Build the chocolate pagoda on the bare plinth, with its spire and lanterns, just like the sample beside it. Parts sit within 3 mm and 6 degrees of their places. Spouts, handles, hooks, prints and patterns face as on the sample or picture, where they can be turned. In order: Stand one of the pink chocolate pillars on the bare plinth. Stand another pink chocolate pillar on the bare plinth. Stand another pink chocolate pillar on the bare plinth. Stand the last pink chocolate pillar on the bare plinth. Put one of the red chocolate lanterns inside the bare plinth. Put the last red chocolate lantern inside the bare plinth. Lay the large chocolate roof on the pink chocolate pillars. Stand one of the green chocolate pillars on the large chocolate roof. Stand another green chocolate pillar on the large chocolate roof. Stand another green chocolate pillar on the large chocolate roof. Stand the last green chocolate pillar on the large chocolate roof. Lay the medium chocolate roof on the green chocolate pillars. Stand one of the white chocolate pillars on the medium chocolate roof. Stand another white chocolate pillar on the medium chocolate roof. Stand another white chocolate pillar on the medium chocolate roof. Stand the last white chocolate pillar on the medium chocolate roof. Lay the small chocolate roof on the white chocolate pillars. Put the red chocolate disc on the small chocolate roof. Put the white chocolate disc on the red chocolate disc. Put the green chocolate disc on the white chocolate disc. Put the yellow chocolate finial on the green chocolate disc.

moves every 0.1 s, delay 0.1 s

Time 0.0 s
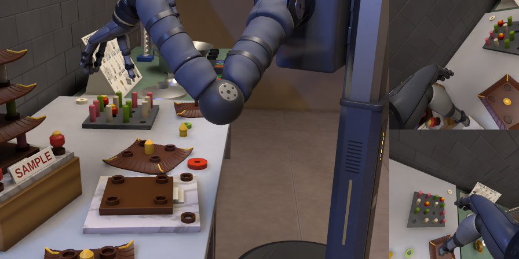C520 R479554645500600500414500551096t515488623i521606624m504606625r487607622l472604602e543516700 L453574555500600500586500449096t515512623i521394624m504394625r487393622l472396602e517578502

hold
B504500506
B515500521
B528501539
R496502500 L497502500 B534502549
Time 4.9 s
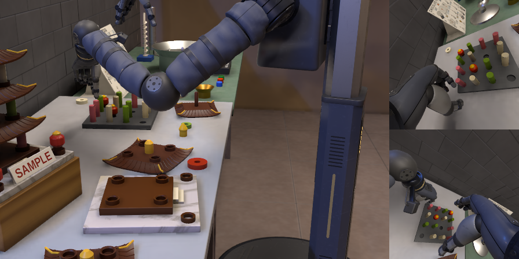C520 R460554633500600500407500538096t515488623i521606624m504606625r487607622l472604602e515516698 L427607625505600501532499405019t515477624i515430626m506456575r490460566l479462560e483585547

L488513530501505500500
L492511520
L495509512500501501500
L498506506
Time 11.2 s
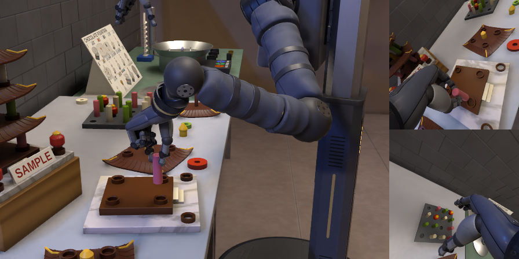C520 R460554633500600500407500538096t515488623i521606624m504606625r487607622l472604602e515516698 L483606491504600505575501434007t515470624i516441626m507456565r490458557l478459552e563587501

L502506499
hold
hold
hold
hold
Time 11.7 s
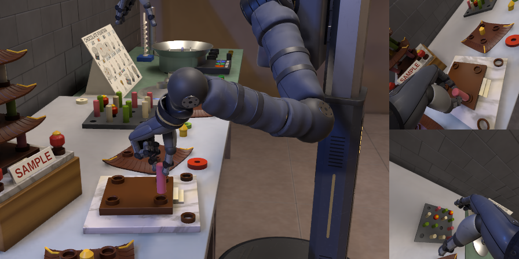C520 R460554633500600500407500538096t515488623i521606624m504606625r487607622l472604602e515516698 L485610490504600505575500434007t515470624i516441626m507456565r490458557l478459552e564588502

L499501500500500501500
L499503501501500502500
L499506501
L500507501
L500508500
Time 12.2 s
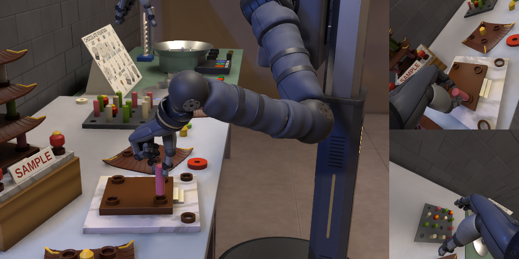C520 R460554633500600500407500538096t515488623i521606624m504606625r487607622l472604602e515516698 L484611490503600506575502434007t515470624i516441626m507456565r490458557l478459552e564589502

L500509500
L500508500
L500506500
hold
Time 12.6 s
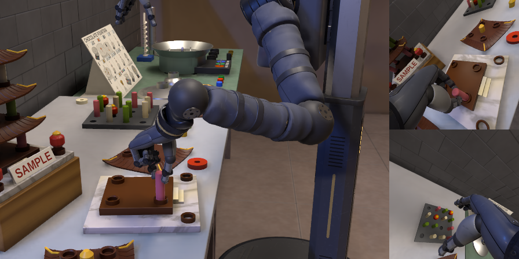C520 R460554633500600500407500538096t515488623i521606624m504606625r487607622l472604602e515516698 L484614490503600506575502434007t515470624i516441626m507456565r490458557l478459552e565590503

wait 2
Lt501496499i501504499
L500501500t500499500i500501500
L500500500t500502500i500498500
L500498500t500503500i500497500
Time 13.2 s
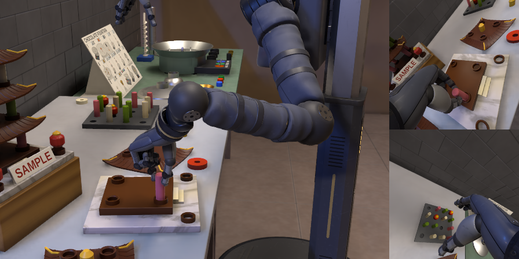C520 R460554633500600500407500538096t515488623i521606624m504606625r487607622l472604602e515516698 L484615490503600506575502434008t515471624i516440626m507456565r490458557l478459552e565590504

L500494500t500504500i499496500
L500489501t500507500i499490500m500500502r500500502l500500502
L499485504t500504500i499492499m500499504
L497484509500501500500t500501500m500500504r500502506l501502505
